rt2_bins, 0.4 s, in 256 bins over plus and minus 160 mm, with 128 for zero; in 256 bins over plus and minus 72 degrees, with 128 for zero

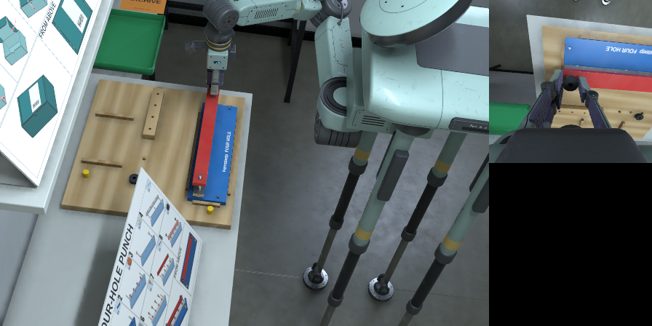R 556 -148 954, 0 0 -100, -9 100 0, 26. Base. Camera 483 1234 2311, -2 -64 -77, -99 -9 10

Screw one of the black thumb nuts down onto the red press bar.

0 128 128 122 128 128 128 217 128 128 128
